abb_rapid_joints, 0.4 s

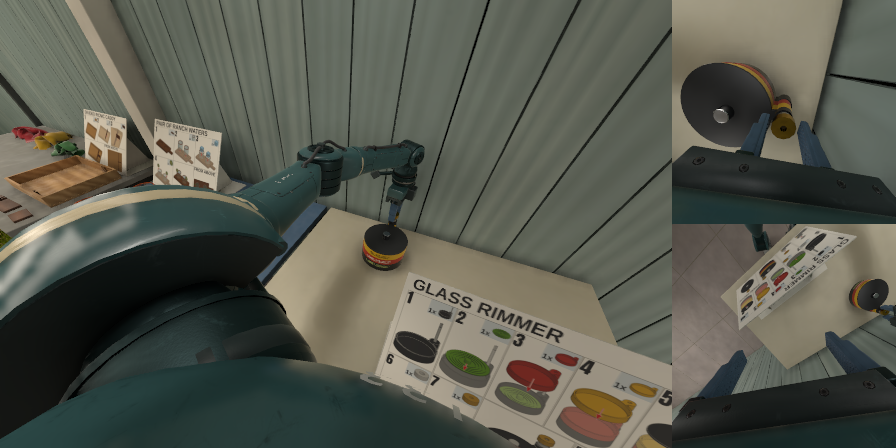R joints 141 7 -124 62 -35 97 -138, 478 -61 1342, 0 0 -100, 0 100 0, 110. L joints 79 34 -87 39 86 -82 -68, 608 381 956, -1 2 -100, 96 29 -1, 40. Torso joints 485. Base. Head 50 41. Camera 84 64 1421, 49 57 -66, 76 -65 0
T_ROB_R: MoveAbsJ [141.3,7.2,-123.9,62.0,-35.3,97.3,-137.6], vmax, fine, tool0;
T_ROB_R: g_MoveTo 110.0;
T_ROB_L: MoveAbsJ [79.3,33.7,-87.3,38.9,86.1,-82.0,-67.6], vmax, fine, tool0;
T_ROB_L: g_MoveTo 40.4;
Set_torso [485.5];
Set_base [0.0,0.0,0.0];
Set_head [49.7,41.3];

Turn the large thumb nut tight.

T_ROB_R: MoveAbsJ [141.3,7.1,-123.9,61.9,-35.3,97.4,-137.6], vmax, fine, tool0;
T_ROB_L: MoveAbsJ [79.3,34.1,-87.1,39.5,86.1,-82.0,-14.5], vmax, fine, tool0;
Set_base [-0.1,0.0,0.0];
